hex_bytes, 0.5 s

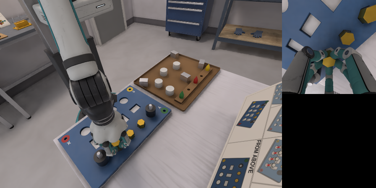R -124 455 224, 0 100 0, 54 0 -84, 22, tips 0 -19 146, 17 -6 145, 11 15 146, -11 16 146, -19 -6 146. Camera 513, -6 71 70, 100 8 0

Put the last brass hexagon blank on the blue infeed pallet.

8138017FA800800800F568008008008008008008008008007F07FF7F480B8017F4
